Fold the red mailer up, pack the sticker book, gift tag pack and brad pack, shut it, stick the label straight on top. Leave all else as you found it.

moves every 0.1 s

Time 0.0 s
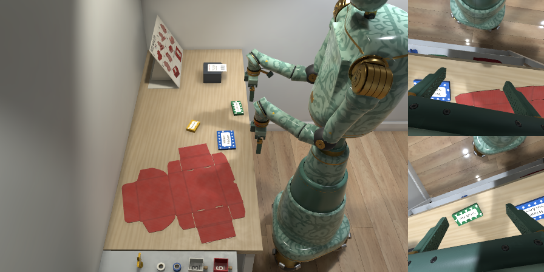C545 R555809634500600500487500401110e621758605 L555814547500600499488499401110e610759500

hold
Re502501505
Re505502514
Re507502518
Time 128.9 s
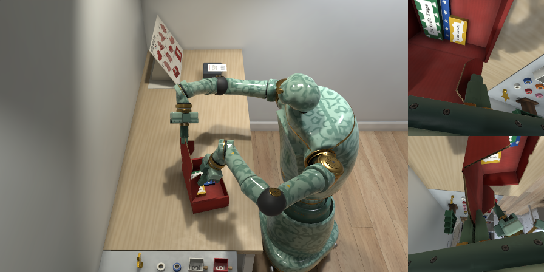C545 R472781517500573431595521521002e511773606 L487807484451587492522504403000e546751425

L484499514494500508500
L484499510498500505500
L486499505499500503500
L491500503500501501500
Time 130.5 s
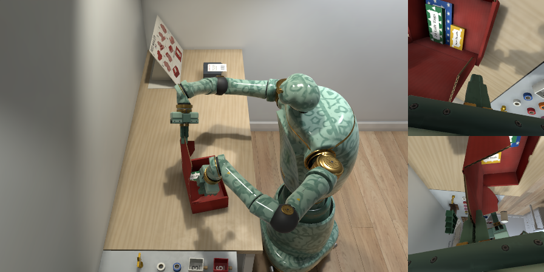C545 R472781516499573431596521521002e511773606 L488806473468593517521524405000e556759412

hold
hold
L500500501
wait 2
L501500500
hold
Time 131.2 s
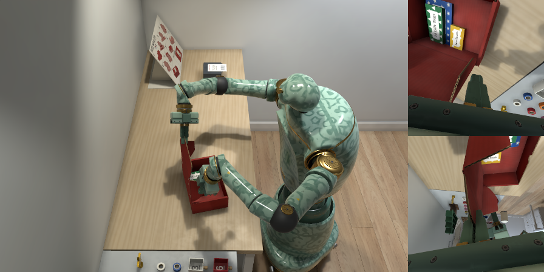C545 R472781516499573431596521521002e511773606 L488807473468593516521524405000e556759412

hold
L499504486511506499500
L498508471523512498500
L494512463531515498500
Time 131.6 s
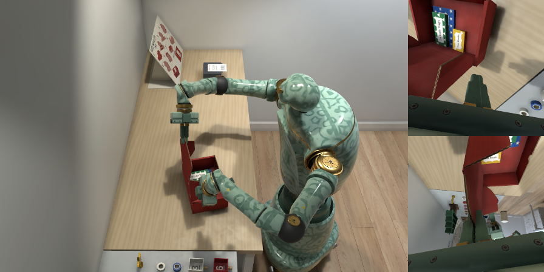C545 R472781516499573432596521521002e511773606 L488809465473588539511544411000e562765406

L488515470534514499500
L476523491533508498500
L466531511531502497500
L463535528528498496500e469552534
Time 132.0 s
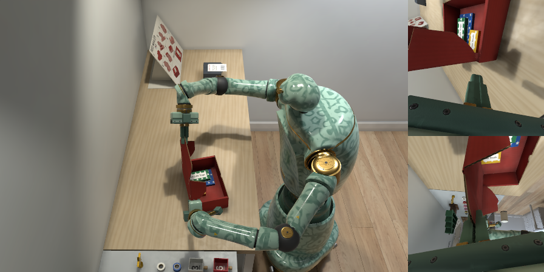C545 R472781516499573431596521521002e511773606 L477820463481560577505579439000e560782408

L467536537525497496500e471559544
R502501500499500505500 L480533546522498498500e482559544
R505502500497500512500 L492528552518498501500e495554538
R510506502495500524500 L504520546512499502500e505543525
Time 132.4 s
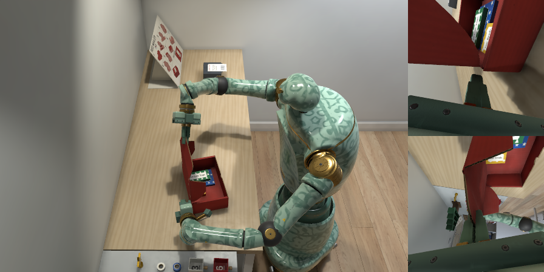C545 R473781516489570430592534520002e512775608 L469833482480535591507594465000e552805425

R515509503492499536500 L511513534507499501500e510529512
R516512503491499542500 L509505519504499501500
R515514502491499543500
R513516501491499542500
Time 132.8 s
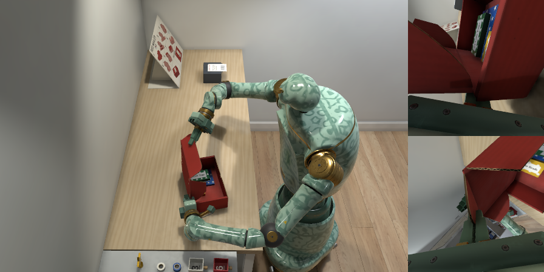C545 R479785518453541421554583511002e520793622 L472835489479531593507595470000e555813428

R511517501491499542500
R509517501492500541500
R506517501492500540500
R504516501492501538500
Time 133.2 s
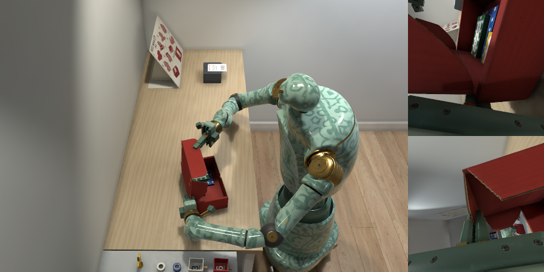C545 R482791518443497418496600499002e535817626 L472835489479531593507595470000e555813428

R502513501493501531500
R500502500499501503500
R496491499506501474500
R493485499509501458500e454446504
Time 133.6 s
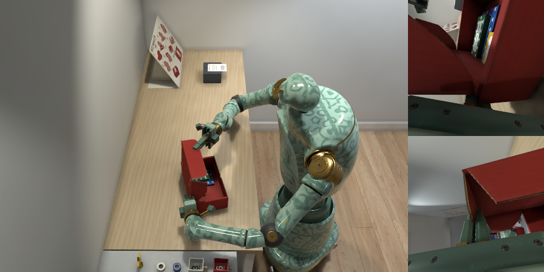C545 R482791518442503419504600501002e537819626 L472835489479531593506595470000e555813428

R491484498510500454500e453438496
R490485498510500455500
R490488498508500461534
R494493499505500477500
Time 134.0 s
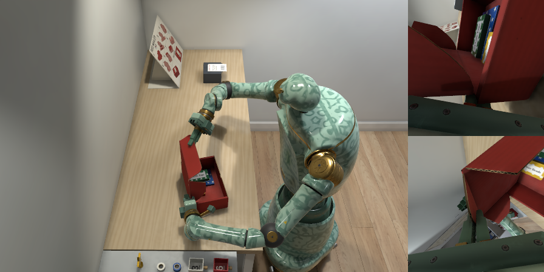C545 R477785517457546422560579514020e520793622 L472835489479531593506595470000e555813428

R498498500501500492500
hold
R503496503
R509488515
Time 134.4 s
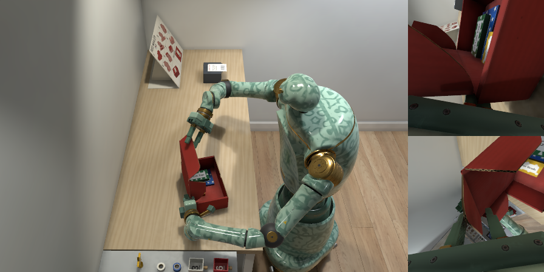C545 R478784518459547422562577514036e519791622 L472835489479531593507595470000e555813428

R515480527501501498530
R511474519507503488500
R502472501513506476521
R493476479518507471500
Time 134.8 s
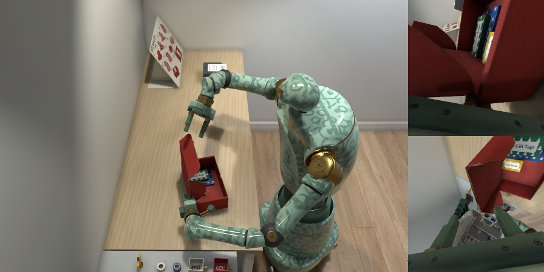C545 R480774523467565432579559518068e517777623 L472835489479531593507595470000e555813428

R490482465520508473500
R490491453519508481500
R491499447516507489500
R492503452513505494500
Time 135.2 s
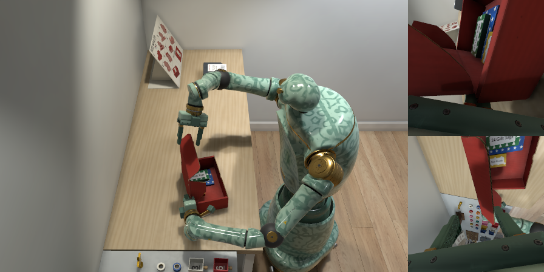C545 R476771503482587454593531521068e511755593 L472835489479531593507595470000e555813428

R494503463510503497500
R497502480505502499500
R499501493
hold
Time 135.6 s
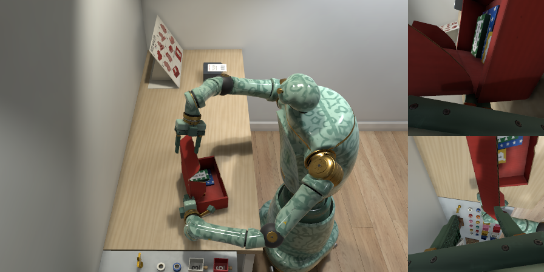C545 R475772496483590461594527521068e514750577 L472835489479531593507595470000e555813428

R500500500500500501500
hold
R500501499
R498509498
